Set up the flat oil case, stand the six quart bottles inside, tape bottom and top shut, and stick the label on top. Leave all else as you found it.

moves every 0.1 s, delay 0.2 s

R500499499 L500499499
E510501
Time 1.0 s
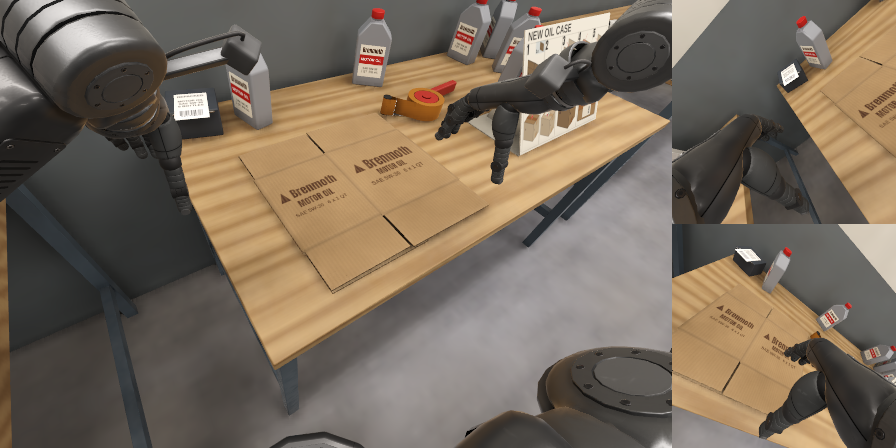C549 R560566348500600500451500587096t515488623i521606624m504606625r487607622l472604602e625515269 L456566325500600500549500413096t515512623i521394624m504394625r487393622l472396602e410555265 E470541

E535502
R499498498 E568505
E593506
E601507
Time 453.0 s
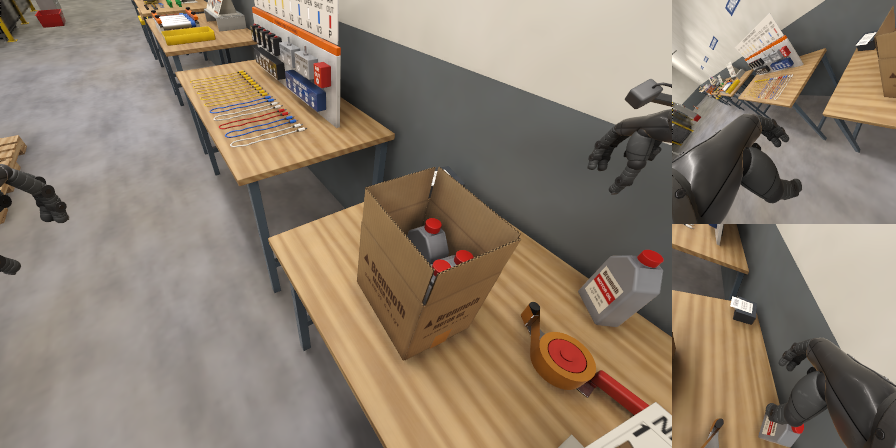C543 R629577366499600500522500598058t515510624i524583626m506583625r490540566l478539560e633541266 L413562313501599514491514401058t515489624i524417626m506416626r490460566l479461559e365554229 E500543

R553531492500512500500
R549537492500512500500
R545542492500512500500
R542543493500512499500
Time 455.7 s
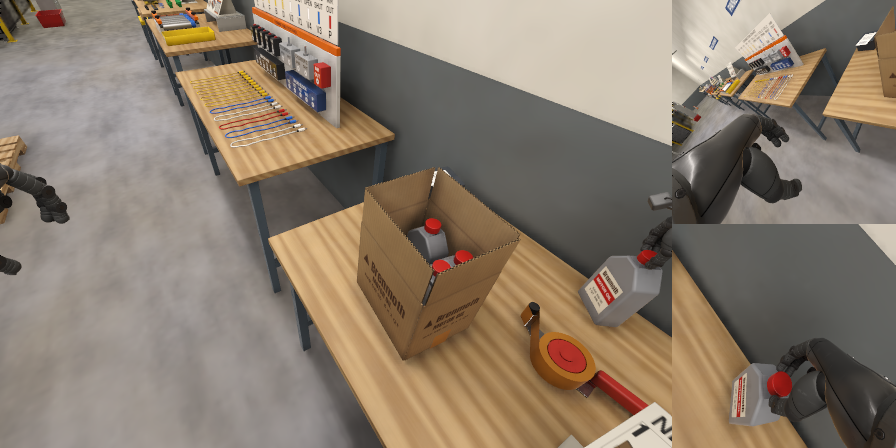C543 R673625358500600501559500581033t515522624i524570626m506570626r490540566l478539560e632555267 L413562313501599514491514401058t515489624i524417626m506416626r490460566l479461559e364554228 E500543

Rt502524493i498489496m500490495r500500498l501501498
Rt505539483i497481492m499482490r500500497
Rt505543479i497478491m499479489r500500497l501501497
Rt506544479i496475491m499476489r500500497
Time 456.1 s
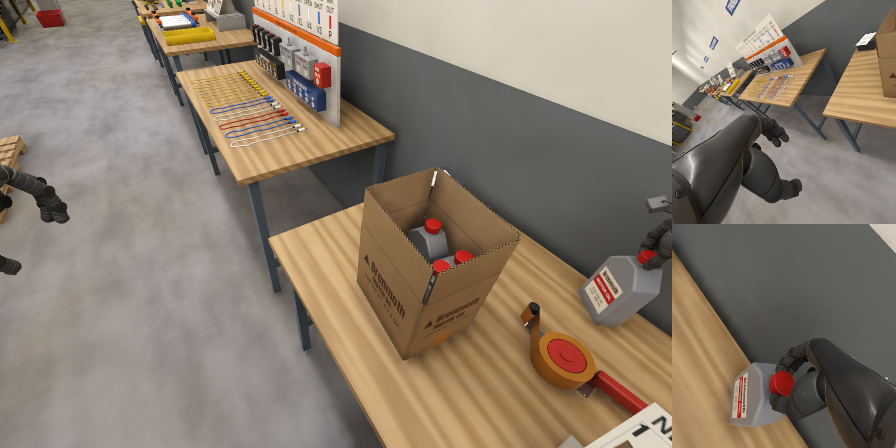C543 R673626358500600501559499581029t515524624i524567626m506568626r490540565l479539558e632556268 L413562313501599514491514401058t515489624i524417626m506416626r490460566l479461559e365554229 E500543

Rr500500497l500500498
Rr500500497l500500498
Rr500500497l500500498
hold
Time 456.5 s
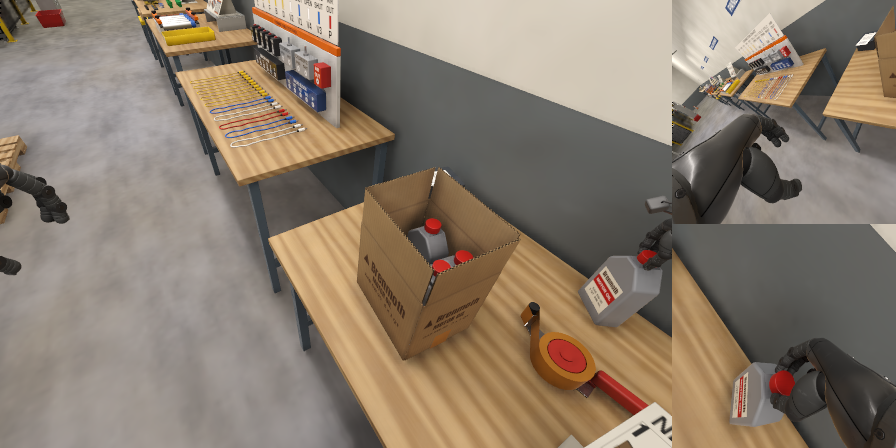C543 R673626358500600501559499581027t515525624i525566625m505568625r490540561l479540556e632556268 L413562313501599514491514401058t515489624i524417626m506416626r490460566l479461559e365554229 E500543

Rr500501497l500501498
hold
hold
Rr500501499l500501498
R500499500
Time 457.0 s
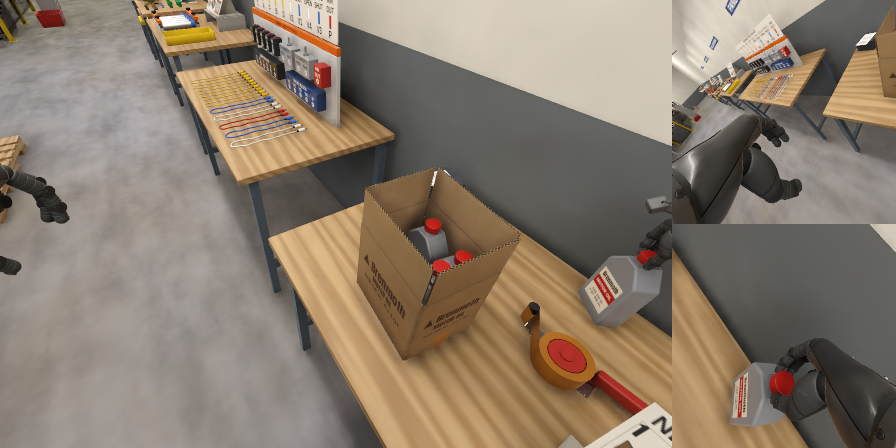C543 R673626358500600501559499581027t514525624i525566625m505568625r490541557l478541553e632556268 L413562313501599514491514401058t515489624i524417626m506416626r490460566l479461559e365554229 E500543

R500495500
R500490500r499501499
R499484500
R499478501
R498481500
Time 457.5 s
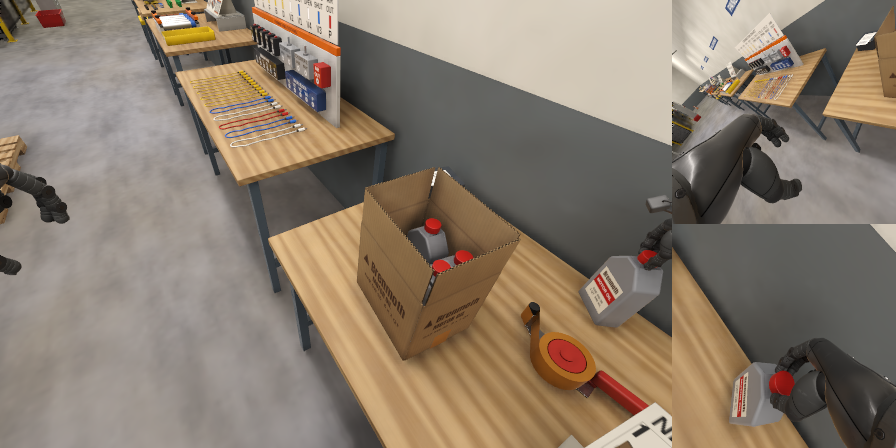C543 R673626358500600500559500581027t515525624i525566626m505568625r490542556l478542551e632556267 L413562313501599514491514401058t515489624i524417626m506416626r490460566l479461559e364554228 E500543

R498485499
R498491499
hold
hold
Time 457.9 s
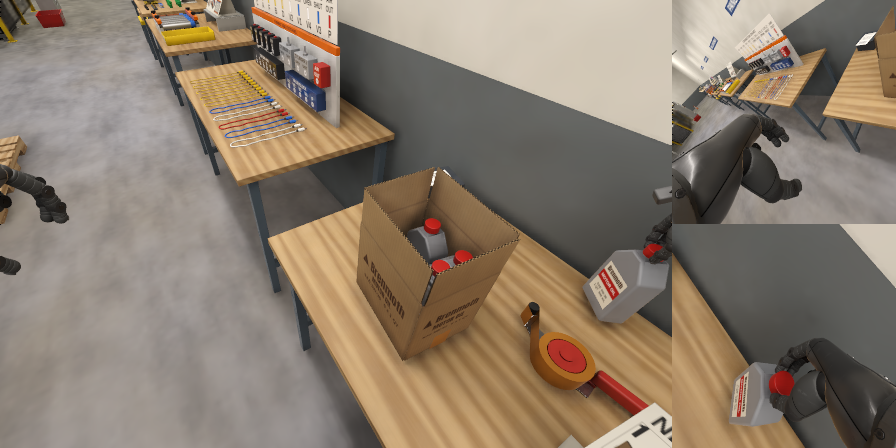C543 R673621358500600500559500581027t515525624i525566626m505567625r490542556l478542551e632554266 L413562313501599514491514401058t515489624i524417626m506416626r490460566l479461559e364554228 E500543

hold
hold
R498495499
R498494499
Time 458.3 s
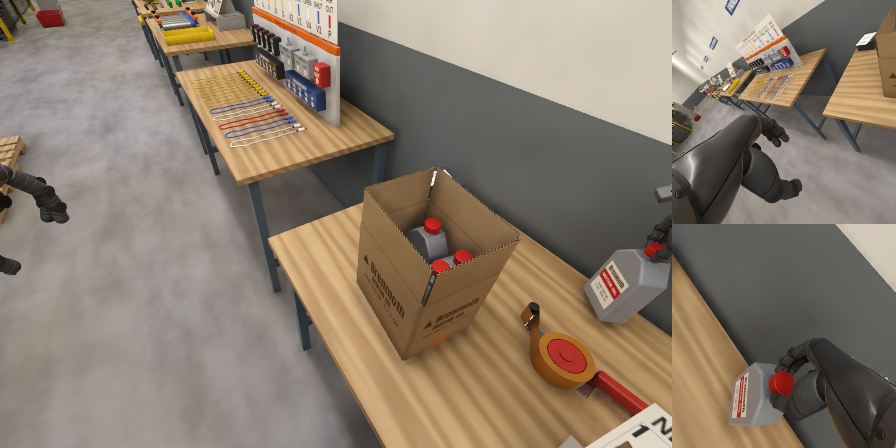C543 R673621358500600500559500581027t515525624i525566626m505567625r490542556l478542551e632554266 L413562313501599514491514401058t515489624i524417626m506416626r490460566l479461559e364554228 E500543

hold
hold
hold
R498491499
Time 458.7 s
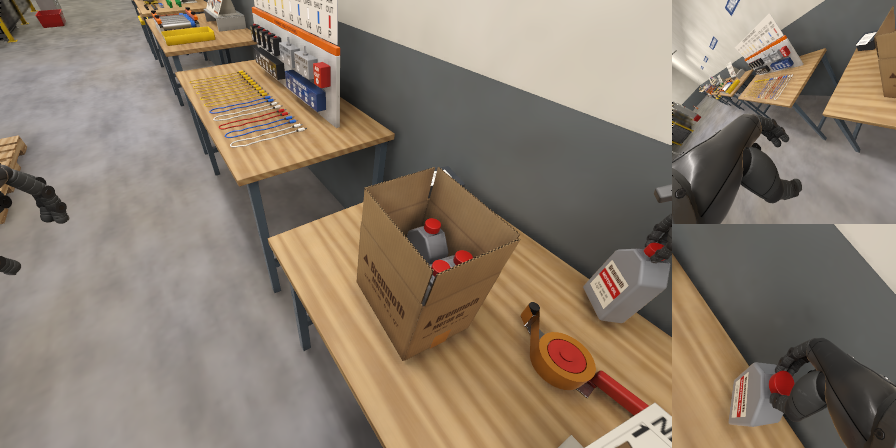C543 R672620358500600501559500581027t515525624i525566626m505567625r490542556l478542551e633554266 L413562313501599514491514401058t515489624i524417626m506416626r490460566l479461559e364554228 E500543

R496486500
R491475501500498500500
R486466502500496500500
R479456503500493500500
R473449504500491500500e503484493 Le499500500
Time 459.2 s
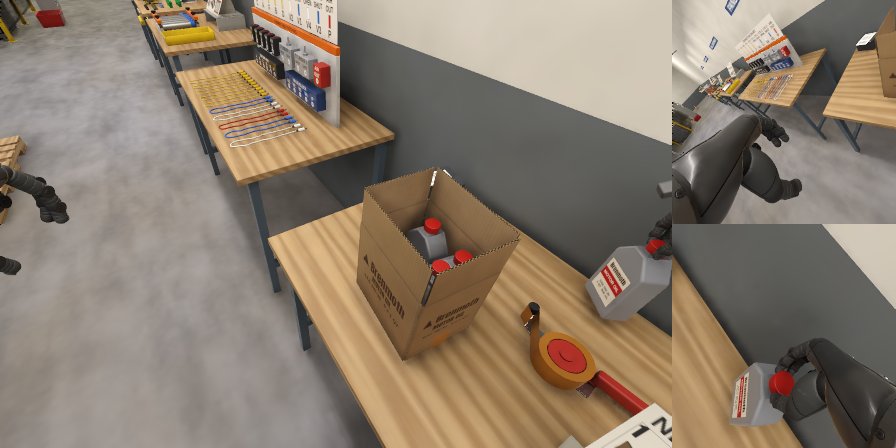C543 R671617358500600500559500581027t515524624i525566626m505567625r490542556l478542551e633553265 L413562313501599514491514401058t515489624i524417626m506416626r490460566l479461559e364554228 E500543

R468443505500489500500
R465442506499489500500
R464442506500489500500
R464444507500488501500
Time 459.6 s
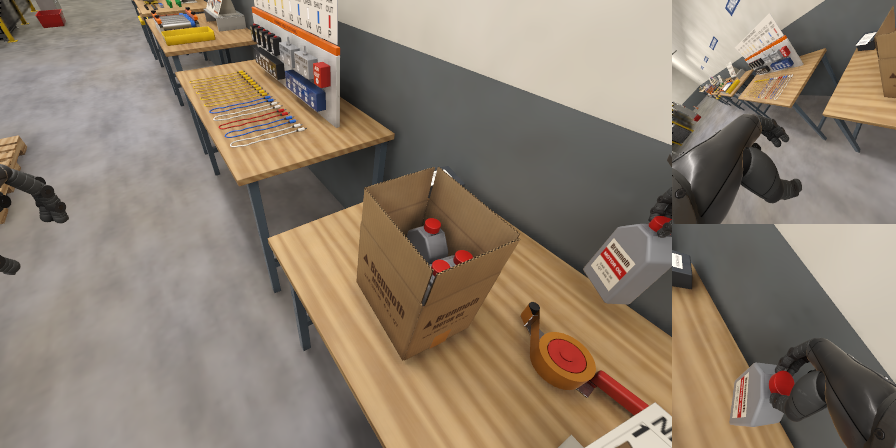C543 R663600360500600501549500587027t515524624i525566626m505567625r490542556l478542551e634548262 L412562313501599514491514401058t515489624i524417626m506416626r490460566l479461559e364554228 E500543

R464444506500488501500
R464444506499488500500
R463443506500489500500e493482510
R463443506500489500500t505544479i495475490r500501500e491480512
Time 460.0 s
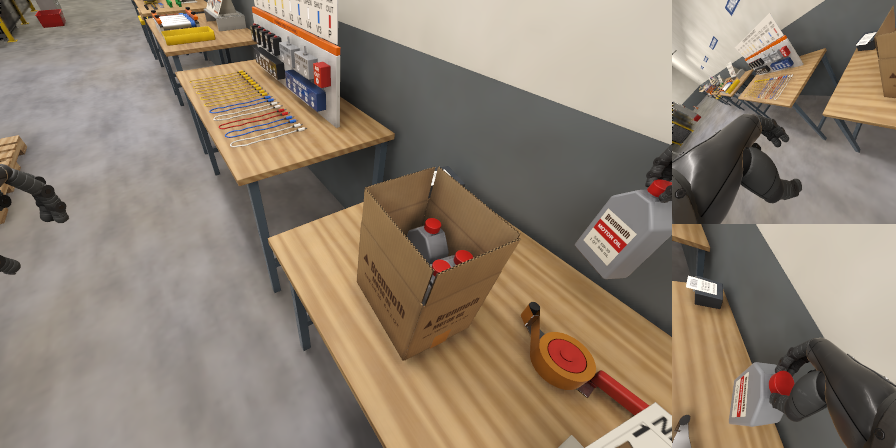C543 R650580363499600500536500593027t516524624i525566626m505567625r490542556l478542551e634543262 L413562313501599514491514401058t515489624i524417626m506416626r490460566l479461559e364554228 E500543

R462444506500488500500e489478513
R462445505500488500500e487478517
R460447505500488500500e486479516
R458450505500489500500e484478518
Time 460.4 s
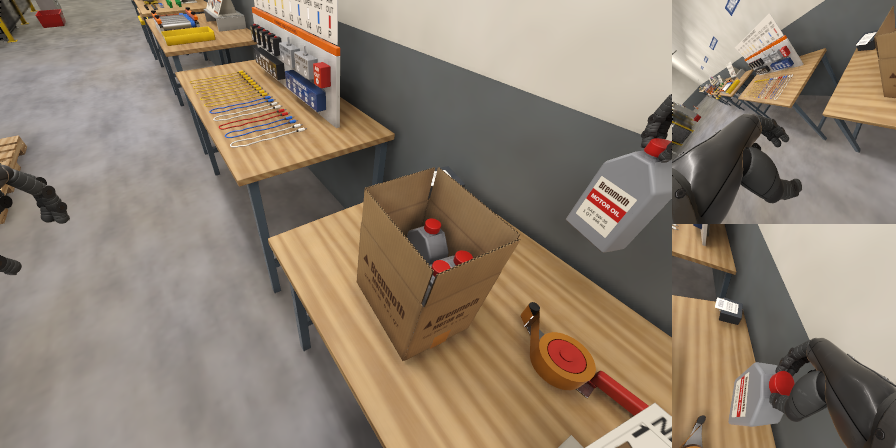C543 R636560365500600500521500598027t516524624i523566626m504567625r490543556l478542551e631536267 L413562313501599514491514401058t515489624i524417626m506416626r490460566l479461559e364554228 E500543

R454456506500489500500e483479518
R450464506499489500500e482482516
R445473506500488500500e484486515
R442481506500488500500e484489516
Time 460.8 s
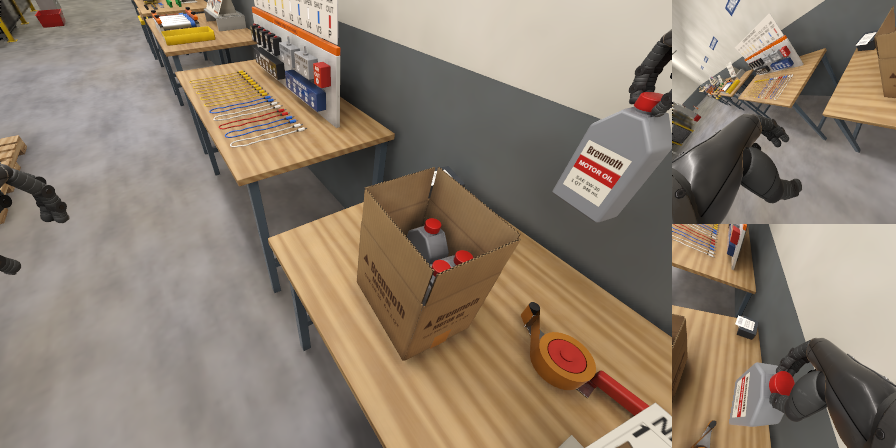C543 R621543368499600500506500600027t516524624i523566626m504567625r490543556l478542551e625528274 L413562313501599514491514401058t515489624i524417626m506416626r490460566l479461559e364553228 E500543

R440488505500489500500t504544479i497475490m501478490e485492515
R438493504500489500500e485493515
R437495503500489500500e484493515
R435496503500488500500e481493518
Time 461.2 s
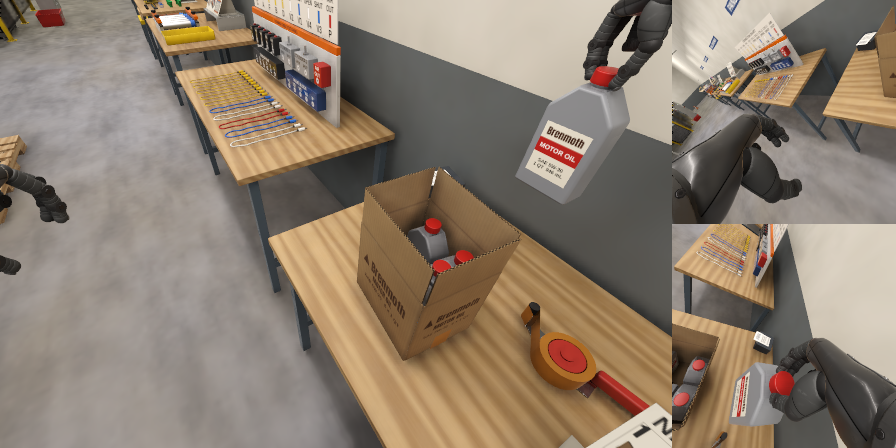C543 R600536371500600500491500600027t516524624i523566626m505567625r490543556l478542551e620524280 L413562313501599514491514401058t515489624i524417626m506416626r490460566l479461559e364553228 E500543

R435496501500488500500e480492517
R436496500500488500500
R439496499500489500500
R443498498500490500500
